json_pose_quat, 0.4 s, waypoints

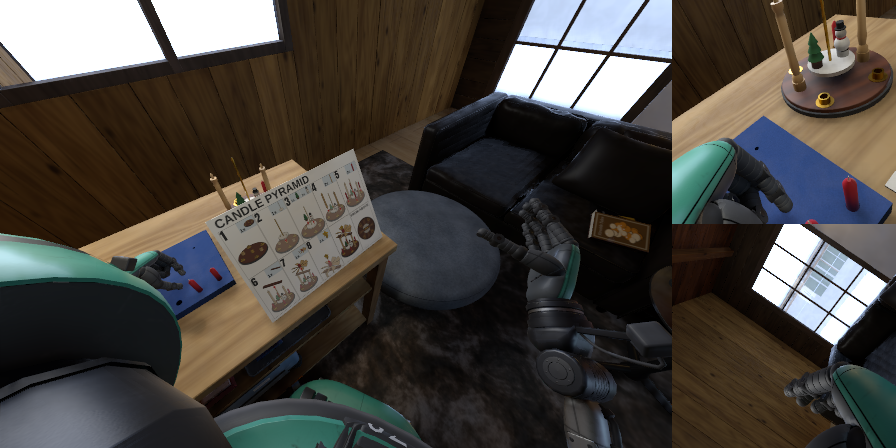R 468 -139 305, 64 75 16, 75 -65 10, 96, tips 15 -12 123, 21 106 124, 4 106 125, -13 107 122, -28 104 102. L 219 517 100, 20 -26 -95, -79 -62 0, 12, tips 15 -27 124, 15 -66 126, 6 -43 74, -10 -40 66, -22 -40 59. Base. Head 22 43. Camera 116 31 594, 61 27 -74, 37 -93 -3
{"right": {"position": [0.468, -0.139, 0.305], "rotation": [0.286, -0.574, -0.303, -0.705], "gripper": 0.096, "thumb": [0.015, -0.012, 0.123], "index": [0.021, 0.106, 0.124], "middle": [0.004, 0.106, 0.125], "ring": [-0.013, 0.107, 0.122], "little": [-0.028, 0.104, 0.102]}, "left": {"position": [0.219, 0.517, 0.100], "rotation": [0.072, 0.887, -0.431, 0.149], "gripper": 0.012, "thumb": [0.015, -0.027, 0.124], "index": [0.015, -0.066, 0.126], "middle": [0.006, -0.043, 0.074], "ring": [-0.010, -0.040, 0.066], "little": [-0.022, -0.040, 0.059]}, "base": [0.000, 0.000, 0.000], "head": [0.384, 0.749]}

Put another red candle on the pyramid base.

{"left": {"position": [0.225, 0.509, 0.069], "rotation": [0.075, 0.888, -0.427, 0.153], "gripper": 0.013}}
